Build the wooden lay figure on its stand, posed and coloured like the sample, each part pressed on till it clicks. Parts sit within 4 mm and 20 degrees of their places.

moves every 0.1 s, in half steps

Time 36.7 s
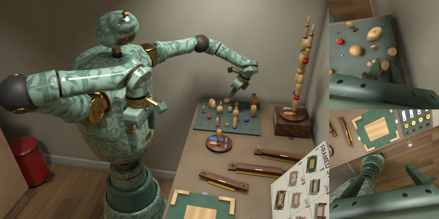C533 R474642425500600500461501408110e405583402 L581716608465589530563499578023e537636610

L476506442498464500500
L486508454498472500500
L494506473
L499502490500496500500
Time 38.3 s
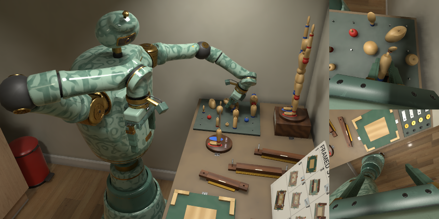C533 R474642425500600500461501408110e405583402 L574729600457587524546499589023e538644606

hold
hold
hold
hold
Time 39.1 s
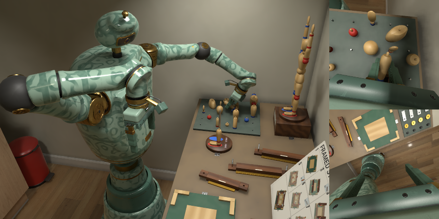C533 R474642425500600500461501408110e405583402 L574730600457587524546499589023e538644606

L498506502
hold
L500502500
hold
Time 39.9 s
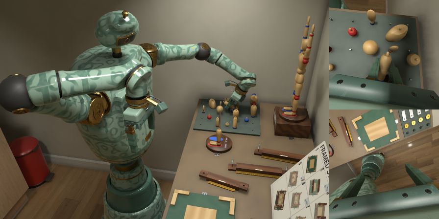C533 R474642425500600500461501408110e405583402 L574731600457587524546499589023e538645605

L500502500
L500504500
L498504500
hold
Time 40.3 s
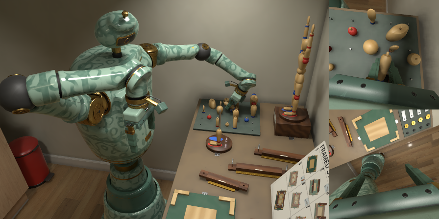C533 R474642425500600501461501408110e405583402 L574731600457587524546499589023e538645605

hold
hold
L498504502
L498506502
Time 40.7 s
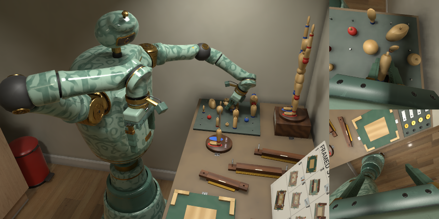C533 R474642425500600501461501408110e405583402 L574731600457587524546499589023e538645605

hold
hold
L500502502
hold
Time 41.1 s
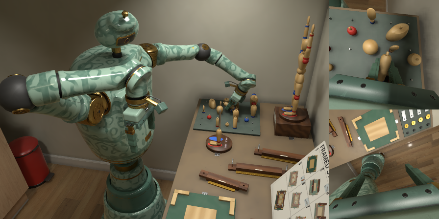C533 R474642425500600501461501408110e405583402 L574732600457587524546499589023e538646605

hold
hold
L498504500
L498506500
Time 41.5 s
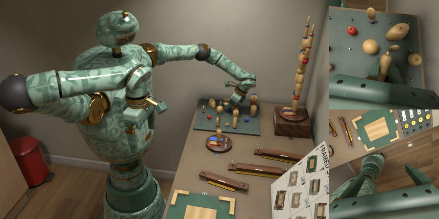C533 R474642425500600501461501408110e405583402 L574732600457587524546499589023e538646605

L500506502
L500504502
hold
hold
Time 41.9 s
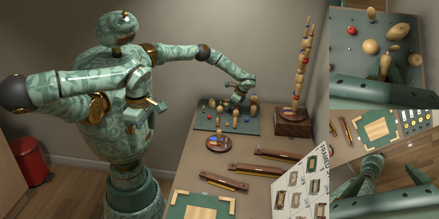C533 R474642425501600501461501408110e405583402 L574733600457587524546499589023e539646605

hold
L500480500
L500462500
L500456500
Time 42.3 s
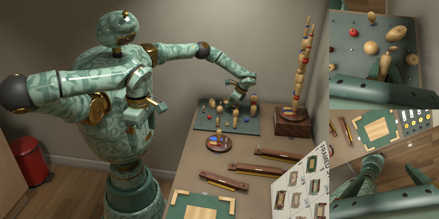C533 R474642425500600500461501408110e405583402 L574728600457587524546498589023e538644606

L498464500
L500468500
L500472500
L500482500
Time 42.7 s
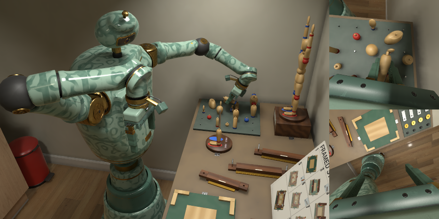C533 R474642425500600500461501408110e405583402 L574722600457587524546498589023e537640609

hold
hold
L498500500
hold
hold
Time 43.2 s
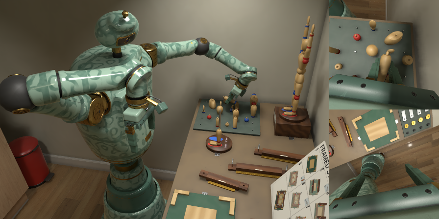C533 R474642425500600500461501408110e405583402 L574721600457587524546498589023e537639609

L493480489
L485460476
L468448451501500504500
L453448433503500510500
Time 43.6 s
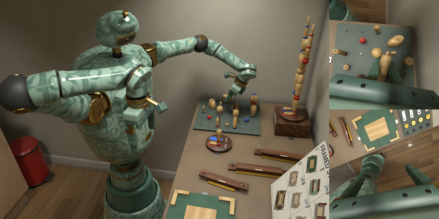C533 R474642425500600500461501408110e405583402 L571715595456587524546498589023e536635611

L447452420504500513500
L445456416506500515500
L443458413506500515500
L443458413506498517500
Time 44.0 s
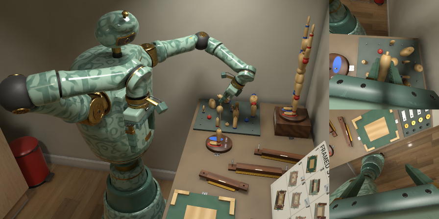C533 R474642425500600500461501408110e405583402 L560706578449582528546499589023e538631608

L444458411506498517500
L444460411506498517500
L446462412506500515500
L446468410506500515500
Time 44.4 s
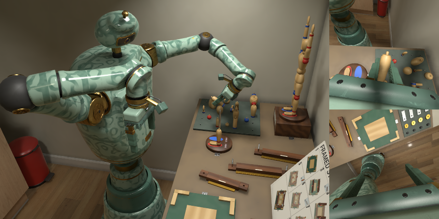C533 R474642425500600500461501408110e405583402 L548698560441574531546499589023e542630599

L448480408508500515500
L452492407506498515500
L461502420504498513500
L472508440503498508500
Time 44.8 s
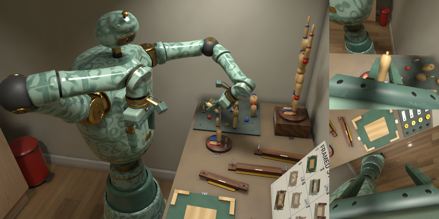C533 R474642425500600500461501408110e405583402 L539695542434566535546499589023e546633585

L485506466501500504500
L494504487500500502500
hold
hold
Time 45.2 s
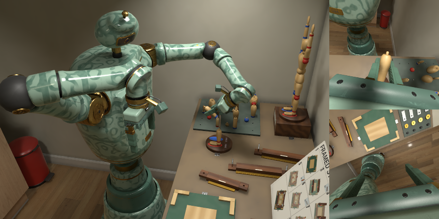C533 R474642425500600500461501408110e405583402 L537696538432565535546500589023e547635581

hold
hold
L500496500
L504492499502500500500
L506490497
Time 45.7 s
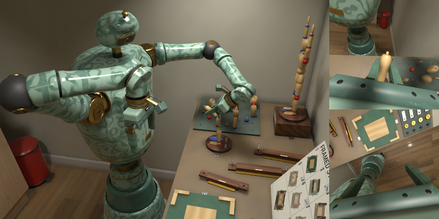C533 R474642425500600500461501408110e405583402 L537695538432564535546499589023e547634581

L506490497
L505490497500500502500
L505490497
L505490497500500498500
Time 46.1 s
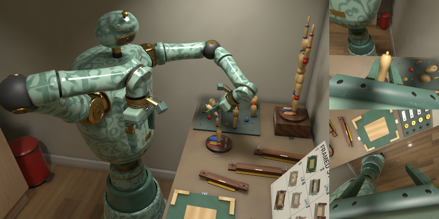C533 R474642425500600500461501408110e405583402 L538694537431563536546499589023e547633579

L506488497499500496500
L506488497497500495500
L508488497497500494500
L508490497495500491500
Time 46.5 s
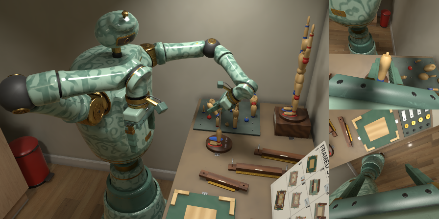C533 R474642425500600500461501408110e405583402 L539691536434567535546499589023e547631580

L509490495495500491500
L509490495495500491500
L509490495495500489500
L509492495494500487500
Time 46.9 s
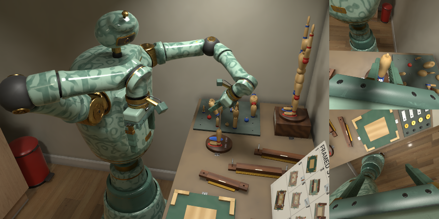C533 R474642425500600501461501408110e405583402 L541690535439572532546499589023e547630581

L509492495494500487500
L511492495494500487500
L511492493492500485500
L511492493492500485500
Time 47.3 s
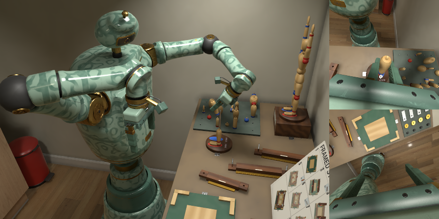C533 R474642425500600500461501408110e405583402 L543688534446579528546499589023e546628584

L511494493492500485500
L513494494490500483500
L513494494491500481500
L513492492489500480500
